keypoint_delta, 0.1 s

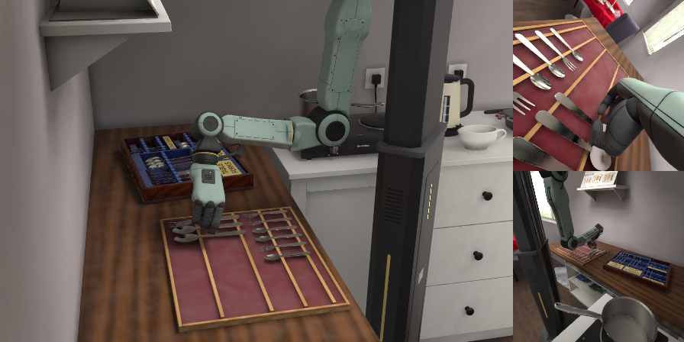R -126 771 1450, -18 98 3, 21 7 -98, 6, tips 22 38 129, 24 74 131, 8 52 90, -14 49 80. Base. Camera 813, 0 39 92, 100 0 0

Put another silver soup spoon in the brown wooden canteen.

R499508502500500502502500493t501500500i500500500m500500500r500500499 B500500500
